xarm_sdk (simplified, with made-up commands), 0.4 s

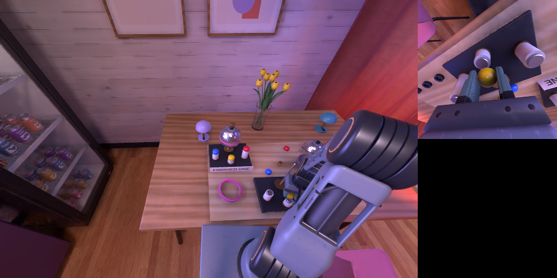R 318 -190 112, 0 0 -100, 28 96 0, 34. Base. Camera 20 168 776, 68 1 -73, 2 -100 0
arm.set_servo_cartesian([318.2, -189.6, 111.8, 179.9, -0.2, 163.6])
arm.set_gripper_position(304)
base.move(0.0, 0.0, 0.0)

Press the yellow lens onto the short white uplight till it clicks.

arm.set_servo_cartesian([308.7, -191.5, 109.6, 180.0, -0.3, 163.6])
arm.set_gripper_position(5)
